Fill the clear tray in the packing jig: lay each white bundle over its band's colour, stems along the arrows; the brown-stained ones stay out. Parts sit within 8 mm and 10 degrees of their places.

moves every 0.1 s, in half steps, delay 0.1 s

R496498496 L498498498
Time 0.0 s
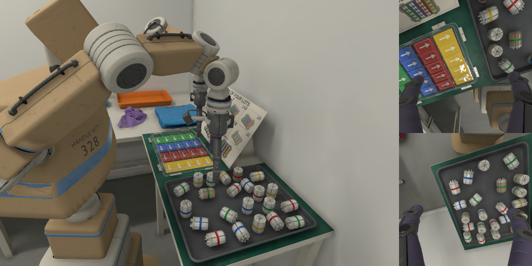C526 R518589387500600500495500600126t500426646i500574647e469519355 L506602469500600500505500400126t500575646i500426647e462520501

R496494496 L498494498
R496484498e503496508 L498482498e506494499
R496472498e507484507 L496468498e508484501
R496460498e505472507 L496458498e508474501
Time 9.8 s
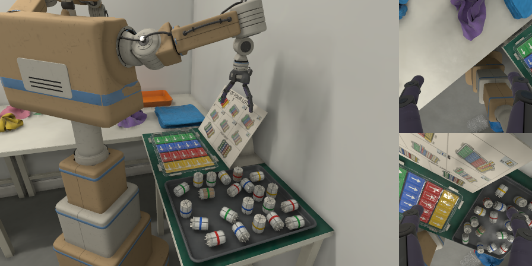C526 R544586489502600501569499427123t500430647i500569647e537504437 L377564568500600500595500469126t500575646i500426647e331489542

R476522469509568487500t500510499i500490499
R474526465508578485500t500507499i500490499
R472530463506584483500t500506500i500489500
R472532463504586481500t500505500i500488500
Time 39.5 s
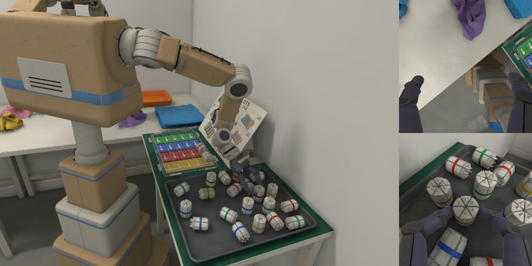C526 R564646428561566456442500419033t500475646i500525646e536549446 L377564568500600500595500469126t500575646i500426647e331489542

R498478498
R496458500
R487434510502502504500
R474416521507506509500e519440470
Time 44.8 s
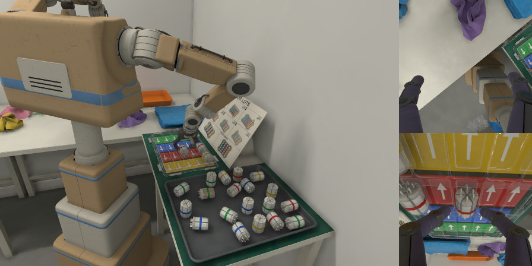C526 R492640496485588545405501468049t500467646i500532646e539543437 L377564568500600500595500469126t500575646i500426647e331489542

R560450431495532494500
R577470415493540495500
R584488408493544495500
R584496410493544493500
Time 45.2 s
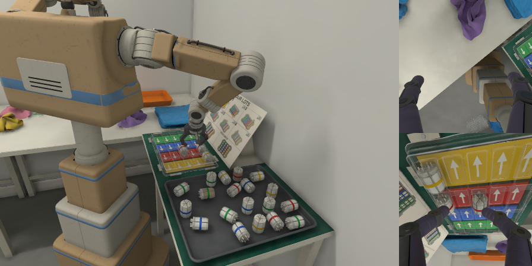C526 R505633482498590544400503490050t500467646i500533646e538532416 L377564568500600500595500469126t500575646i500426647e331489542

R582498410491544493500
R582498408491544495500e476464432
R582496410491544495500e473470439
R584496410491544495500
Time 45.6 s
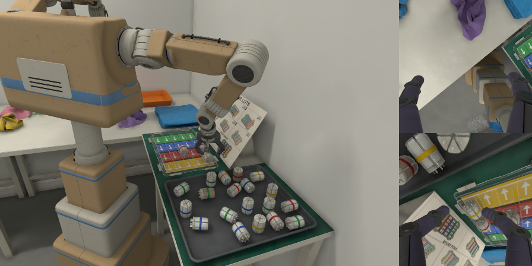C526 R524633462515592536403507523050t500467646i500533646e532525401 L377564568500600500595500469126t500575646i500426647e331489542

R584498410490544497500
R582498410490544497500
R582496410490544497500
R584496410490544499500e486488482
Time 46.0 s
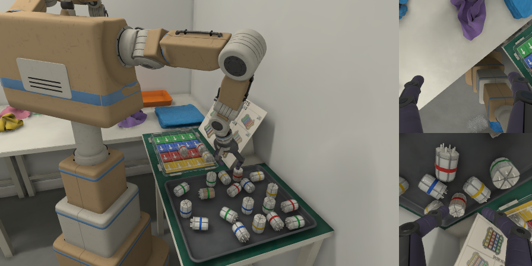C526 R546633440528594521418512556050t500467646i500533646e528519394 L377564568500600500595500469126t500575646i500426647e331489542

R584496412490542499500e490494487
R584496412490542499500e498498496
R584498412490542501500e505504506
R584498412490542503500
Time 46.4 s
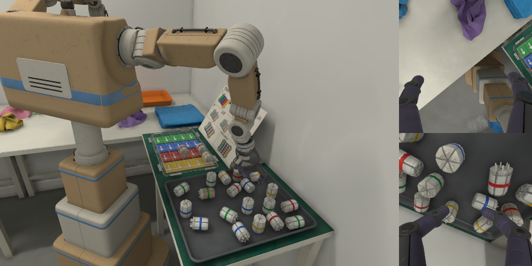C526 R562633422531595506437515576050t500467646i500533646e526518392 L377564568500600500595500469126t500575646i500426647e331489542

R581498414490542503500
R579498416490540501500
R570500426490536501500
R556504441492528503500
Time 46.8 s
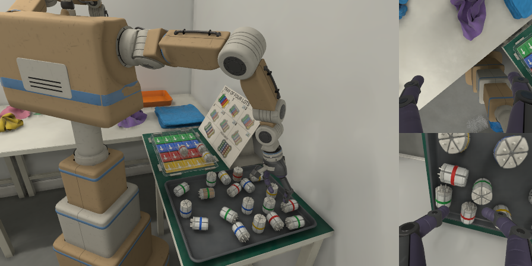C526 R582634401527596490465520591050t500467646i500533646e530522398 L377564568500600500595500469126t500575646i500426647e331489542

R534508464496518500500
R518510482498510498500
R505506491
R498500498498500500500
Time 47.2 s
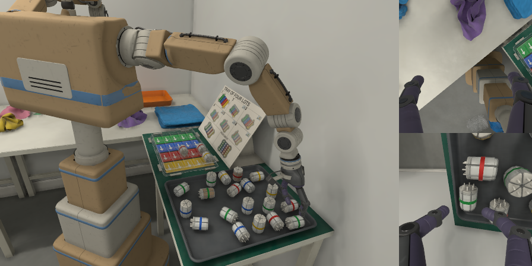C526 R587636396525596485473521594050t500467646i500533646e533525403 L377564568500600500595500469126t500575646i500426647e331489542

R496496498
hold
R498498498
R500508498500496498500
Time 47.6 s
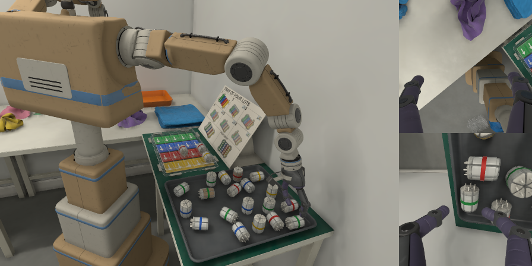C526 R587636396525596485473522594050t500467646i500533646e533526403 L377564568500600500595500469126t500575646i500426647e331489542

R500520498500494498500
R500534496500496500500
R502542496500498500500
R500538498
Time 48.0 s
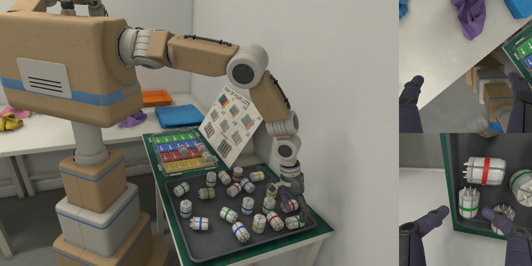C526 R588644396525596485470522593050t500467646i500533646e536531410 L377564568500600500595500469126t500575646i500426647e331489542

R498530498
R498518498
R498510498502498500500
hold
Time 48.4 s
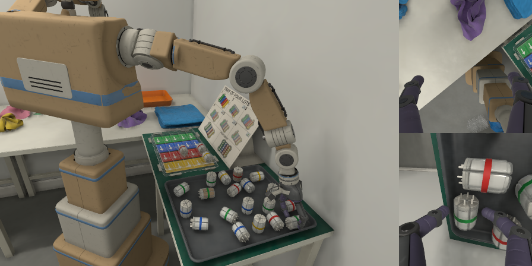C526 R588649395525596486469522593050t500467646i500533646e537536415 L377564568500600500595500469126t500575646i500426647e331489542

hold
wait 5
Rt500505500i500496500
hold
Rt500505500i500495500
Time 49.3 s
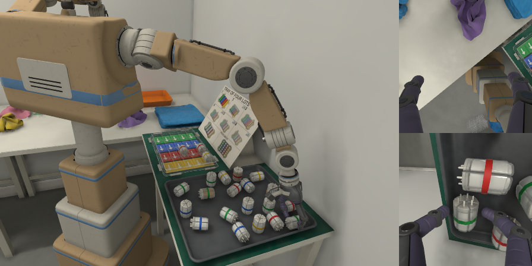C526 R588649395525596486469521593044t500470646i500531646e537536416 L377564568500600500595500469126t500575646i500426647e331489542

Rt500505500i500496500
Rt500505500i500496500
Rt500505500i500496500
Rt500501500i500500501
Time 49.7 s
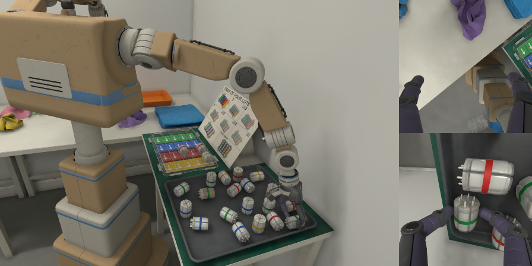C526 R588649395526596486469521593036t500475646i500527646e537536416 L377564568500600500595500469126t500575646i500426647e331489542

Rt500505498i500493498
Rt500509497i500486496
Rt500512496i500481494
R498486498
